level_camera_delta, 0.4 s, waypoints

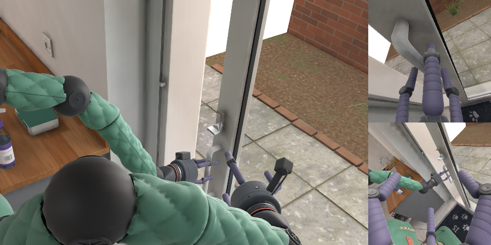R 159 625 663, -11 24 97, 99 -3 11, 102. L 150 959 1042, 76 29 57, 60 0 -80, 55. Camera 2041, 4 60 80, 100 -7 0

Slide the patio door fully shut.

R500500500500500500500 L505499503500500500458
